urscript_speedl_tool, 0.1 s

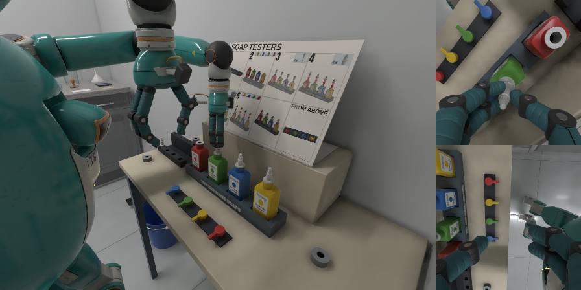R -101 152 366, -1 100 0, -70 -1 -72, 49, tips 0 -33 145, 12 32 147, -12 32 146. L 1 257 550, -1 100 -6, 15 6 99, 3, tips 0 9 146, 12 -11 147, -12 -10 147. Base. Camera 427, 0 44 90, 100 0 0

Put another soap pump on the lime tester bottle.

speedl(in_tool([0.000, 0.000, 0.000, 0.00, 0.00, 0.00]), a=5) # right
rq_move(156) # right
set_thumb([0.000, 0.000, 0.000]) # right
set_index([0.000, 0.000, 0.000]) # right
set_middle([0.000, 0.000, 0.000]) # right
speedl(in_tool([0.000, 0.002, 0.021, 0.00, 0.00, 0.00]), a=5) # left
rq_move(255) # left
set_thumb([0.000, 0.000, 0.000]) # left
set_index([0.000, 0.000, 0.000]) # left
set_middle([0.000, 0.000, 0.000]) # left
set_base([0.000, 0.000, 0.00])
